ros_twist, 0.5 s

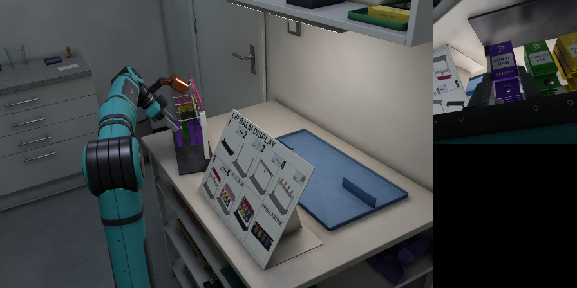R 489 575 173, 54 -25 -81, 42 91 0, 45. Base. Camera -73 -608 809, 46 74 -49, 82 -56 -8

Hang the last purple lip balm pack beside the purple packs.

twist: {linear: {x: 0.032, y: -0.016, z: -0.008}, angular: {x: 0.00, y: 0.00, z: 0.00}}
gripper: {position: 0.044}
cmd_vel: {linear: {x: 0.000, y: 0.000}, angular: {z: 0.000}}
